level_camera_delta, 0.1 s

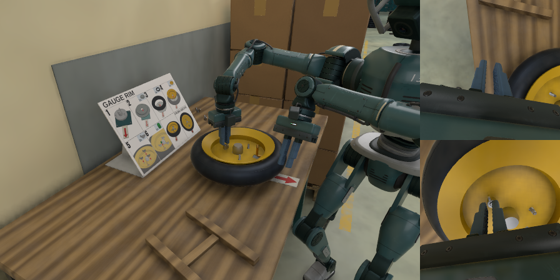R 42 480 872, -1 100 0, 87 1 49, 10. L 200 420 632, -30 89 -35, -70 5 71, 14. Base. Camera 584, -1 48 88, 100 2 0

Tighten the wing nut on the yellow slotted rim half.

R489492497500466500490 L500500500 B500500500
